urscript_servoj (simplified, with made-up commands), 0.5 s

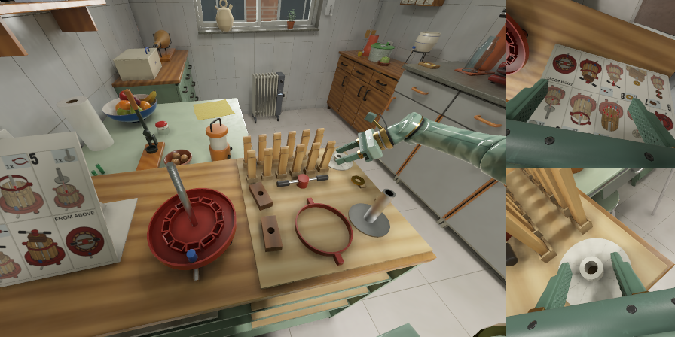R joints 84 66 -90 58 -57 71 -105, 584 -462 895, 42 61 -67, 82 -57 0, 54. L joints 153 76 -109 121 158 -131 94, 382 356 1142, 17 0 -99, 0 100 0, 110. Torso joints 279. Base. Head -16 43. Camera 170 -22 1318, 70 -20 -69, -27 -96 0
right: servoj([1.4593, 1.1599, -1.5695, 1.0101, -0.9987, 1.2396, -1.8260])
right: rq_move(130)
left: servoj([2.6636, 1.3229, -1.9039, 2.1181, 2.7606, -2.2863, 1.6399])
left: rq_move(0)
set_torso([0.279])
set_base([0.000, 0.000, 0.0000])
set_head([-0.2714, 0.7555])

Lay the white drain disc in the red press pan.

right: servoj([1.4536, 1.1561, -1.5680, 1.0046, -0.9959, 1.2376, -1.8304])
right: rq_move(223)
set_base([0.000, 0.000, 0.0002])
